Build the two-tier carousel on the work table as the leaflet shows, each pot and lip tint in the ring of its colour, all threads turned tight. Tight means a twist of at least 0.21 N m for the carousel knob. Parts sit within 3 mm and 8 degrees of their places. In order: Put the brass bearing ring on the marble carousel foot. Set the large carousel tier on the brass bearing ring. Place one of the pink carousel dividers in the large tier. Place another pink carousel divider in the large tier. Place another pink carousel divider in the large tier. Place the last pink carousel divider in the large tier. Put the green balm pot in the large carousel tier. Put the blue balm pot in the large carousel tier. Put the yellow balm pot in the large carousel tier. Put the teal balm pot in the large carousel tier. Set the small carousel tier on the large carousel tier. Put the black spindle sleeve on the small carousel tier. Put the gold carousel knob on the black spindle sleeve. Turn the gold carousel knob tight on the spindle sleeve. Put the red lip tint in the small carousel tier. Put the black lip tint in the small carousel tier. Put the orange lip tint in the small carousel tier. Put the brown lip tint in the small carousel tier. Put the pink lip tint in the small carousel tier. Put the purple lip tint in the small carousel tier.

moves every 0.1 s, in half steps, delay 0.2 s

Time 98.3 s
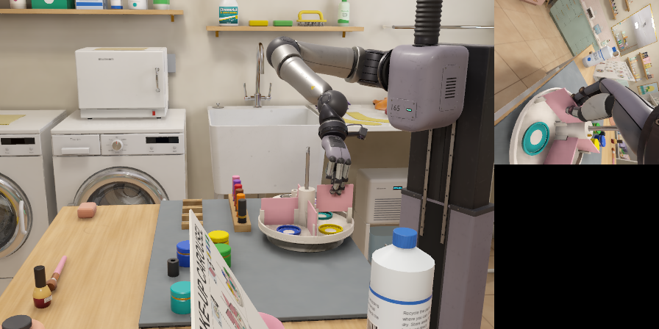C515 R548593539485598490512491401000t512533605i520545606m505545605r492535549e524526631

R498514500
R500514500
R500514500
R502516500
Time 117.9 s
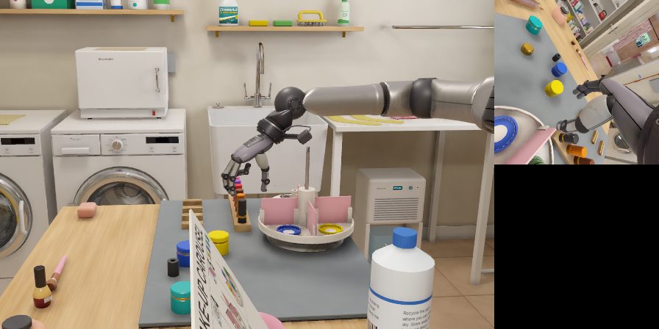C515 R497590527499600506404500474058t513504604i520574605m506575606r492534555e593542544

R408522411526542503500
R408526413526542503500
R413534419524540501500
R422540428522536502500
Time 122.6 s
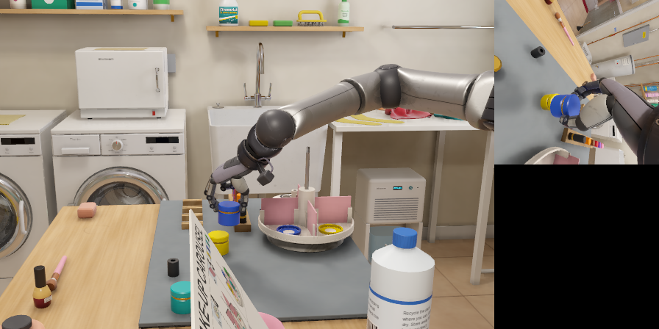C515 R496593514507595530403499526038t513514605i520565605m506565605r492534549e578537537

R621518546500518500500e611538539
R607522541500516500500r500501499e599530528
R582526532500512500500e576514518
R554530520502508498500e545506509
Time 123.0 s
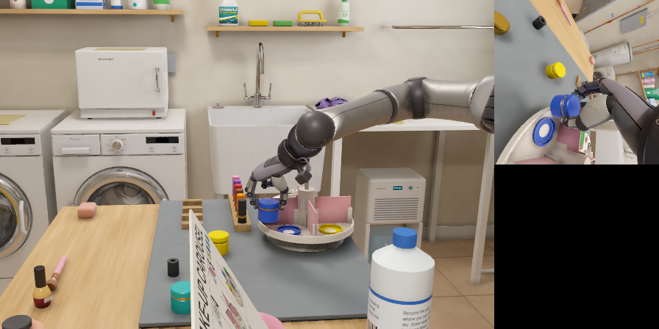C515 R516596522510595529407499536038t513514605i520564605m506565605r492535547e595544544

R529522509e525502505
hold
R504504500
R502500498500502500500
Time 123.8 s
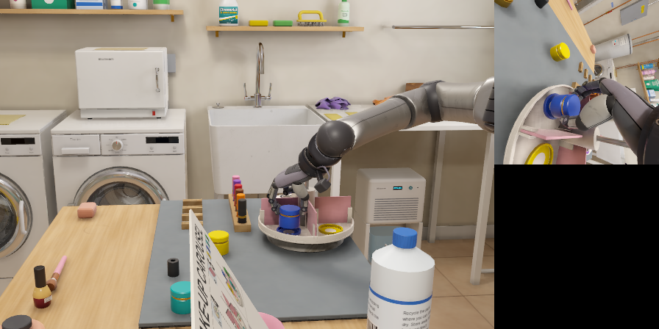C515 R523600524511595529408499539038t513514605i520564605m506565605r492536546e601545545

hold
hold
R498500498
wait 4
R502500498
R502506498504500500500
R502510500
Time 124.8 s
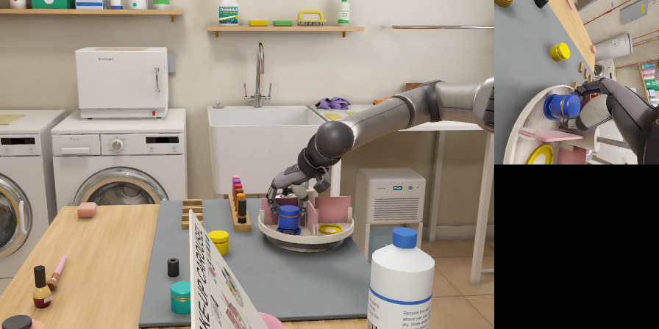C515 R523600524511595529408499539038t513514605i520564605m506565605r492536546e601545545

R500512498504500498500
R500514498
R500514498
R502512498
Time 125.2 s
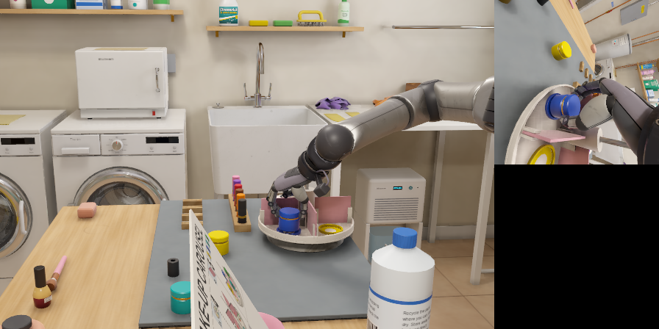C515 R523602524512594531408499539038t513514605i520564605m506565605r492536546e600544545

hold
hold
R500500498
Rt502512498i499494499
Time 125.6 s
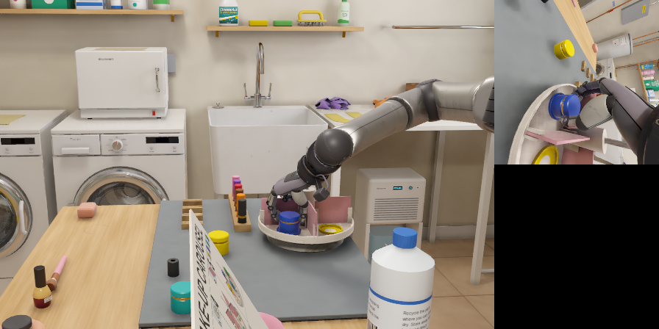C515 R523603524512594531408499540038t512514604i520564605m506565605r492536546e599544545

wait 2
Rt501507499i499497500m500497499
R500496498t500501500i500499500m500499500
Rt500499500i500501500m500501500
R502492498t500498500i500503500m500503500
R502478498t500497500i500504500m500504500
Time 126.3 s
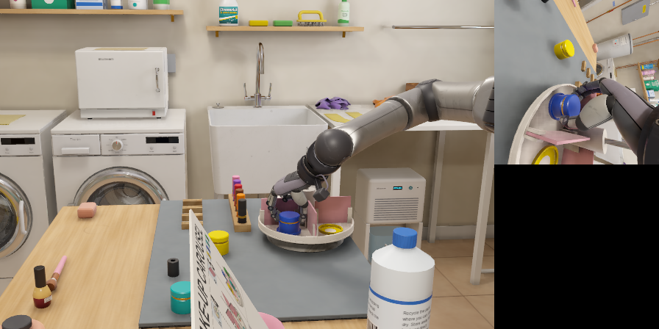C515 R523603525512594531408499539040t513513605i520565605m506565605r492536546e599544545

R500460498t500494500i500507500m500506500r500499502
R498444496500498500500i500505500r500499504
R489436495500496500500i500503500r500498506
R467450491496486502500t500496500i500503500m500503500r500499506
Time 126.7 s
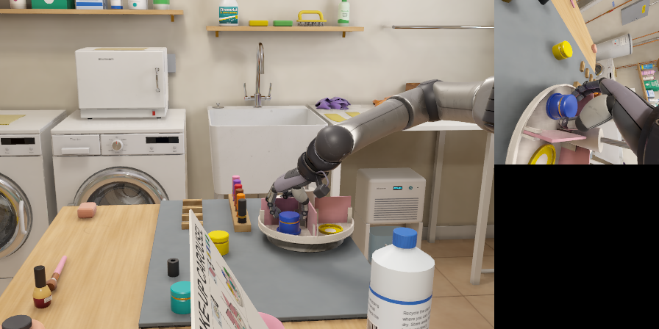C515 R523600524512594531408499539049t513509605i520571605m506570606r492535547e600545545

R440472486492474503500r500499505
R414496483490464503500r500500503
R397508479488458503500
R387516478486454503500
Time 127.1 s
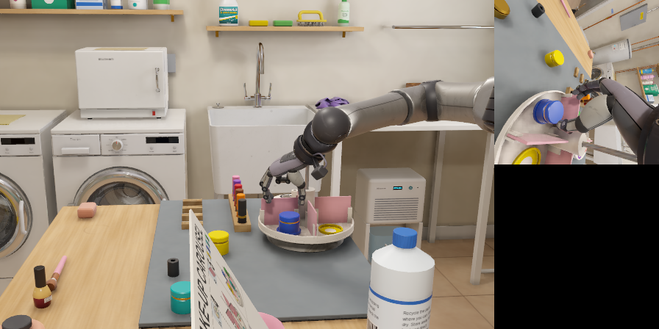C515 R517593523509595529405499531057t513505605i520574605m506574606r492534554e598544545

R385522476486452501500
R389526477486452501500
R397528481486456501500
R420532484490466501500
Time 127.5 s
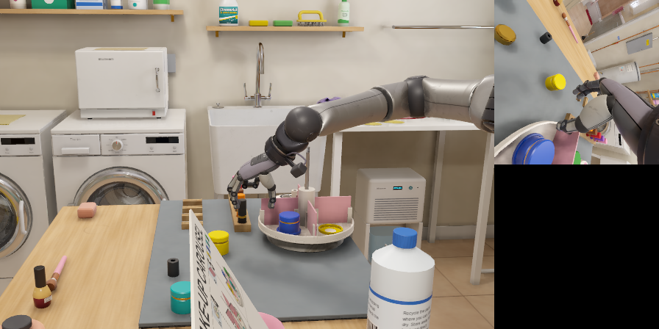C515 R499596520502597523400501507058t513504605i520574605m506574606r492534555e587541541

R447532489492478503500
R473526495
R490514497
hold
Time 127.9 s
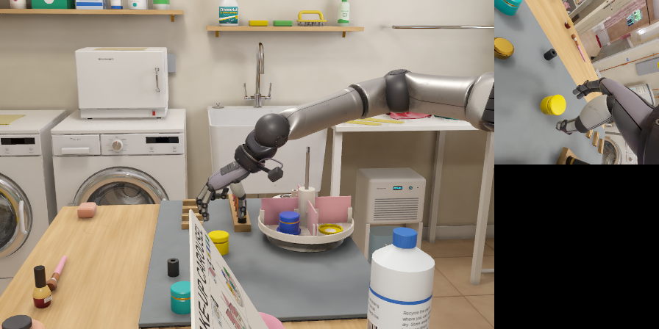C515 R486601517499598518401501489058t513504605i520574605m506574606r492534555e578538537

hold
hold
R502514500
R502528500
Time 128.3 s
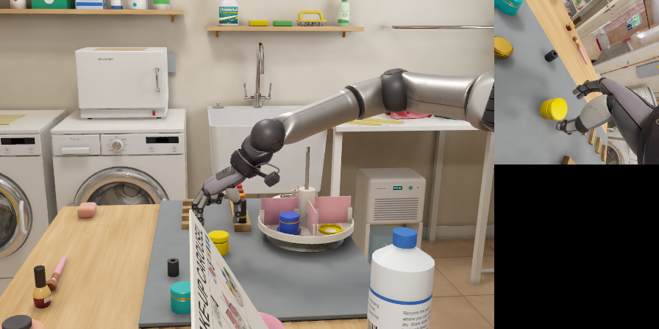C515 R486602517498598517401500488058t513504605i520574605m506574606r492534555e578538537

R502540500t500505500i500498500m499498500
R500544498t500503500i500497500m499497500
R500538498t500504500i500496500m500495500
R502530498t500501500i500499500m500499500
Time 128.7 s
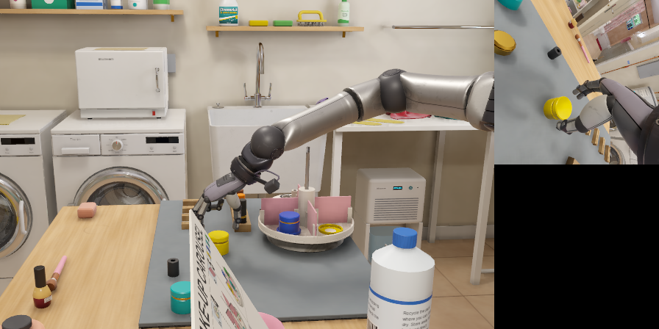C515 R486609517498598517401500488053t513507605i520572605m505572606r492534555e576538536

R502518500t500506500i500497500m500497499r500500499
Rt500501500i500499500m500499500r500500501
R502502498t500505500i500497500m500496500r500500499
R502500498t500501500i500499500m500499500r500500501
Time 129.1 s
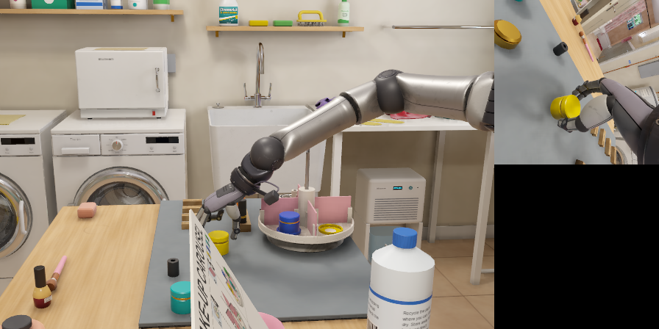C515 R486612518498598517401500488047t513511605i520570605m505569605r492534555e575539535

Rt500506500i500497500m500497500r500500499
Rt500504500i500495500m500495500r500500501
Rt500504500
Rt500498500i500495500m500500499
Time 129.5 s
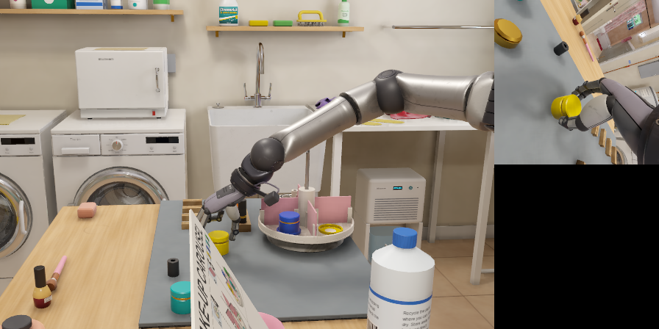C515 R486612517497598517401500488040t513513605i520566606m505566606r492534555e575539535

Rt500503499i500499499m500499499
Rt500509498i499498499m500497499r500500498
Rt501514497i499497499m500494499
R502496498t501512498i499495500r500500497
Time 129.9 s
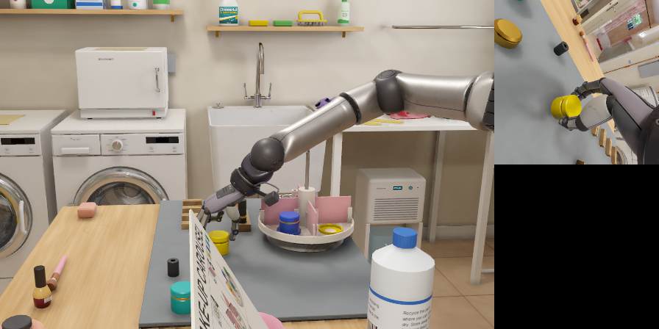C515 R486612517498598517401500488039t513514604i520566605m505566605r492534555e575539535

R502484498m500493499
R506468495500498500500i500494500r500500498
R524450483500488500500t500510499r500500498
R547438471502478500500
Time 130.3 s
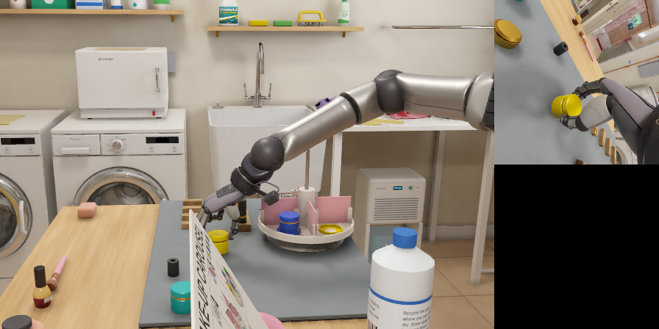C515 R486610517498598517401500488038t513515604i520565605m505566605r492534552e576539536

R575424464502468500500r500500498
R593416462500460500500
R603414467500454500500t500512498i499496499r500500498
R606416473500450500500
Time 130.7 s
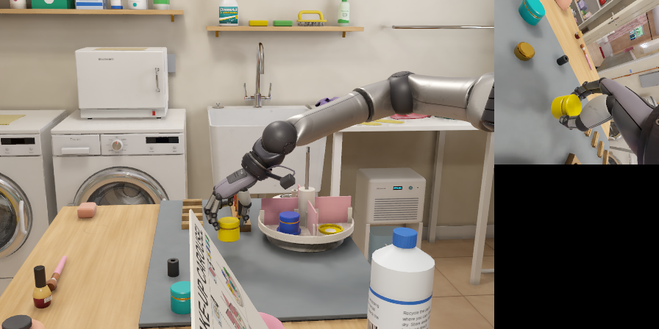C515 R497598512495598517404500471038t513514604i520565605m505565605r492534550e587541541

R607420483500450500500
R604426493500450500500r500501498
R603432505500448500500
R602440516500448500500
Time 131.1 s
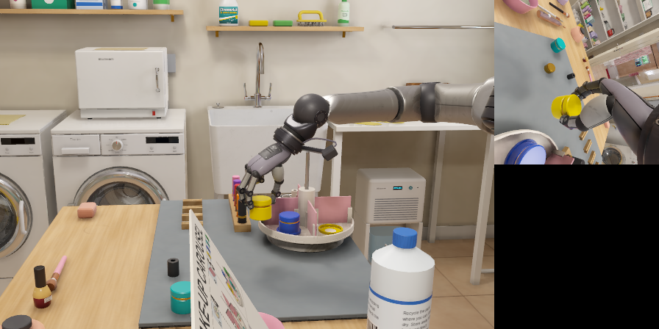C515 R511587510490598515414499449038t513514604i520565605m505565605r492534549e603547545

R601450524500448500500
R600462534500448498500r500501499
R597480544500448498500
R592500555500450498500
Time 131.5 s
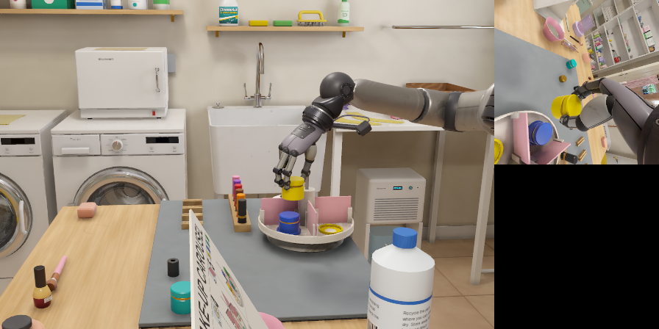C515 R527579513486598512431499427038t513514604i520565605m505565605r492535547e617552545

R583534560500454500500
R573566561500460500500
R554590551500470500500
R536602536500480498500
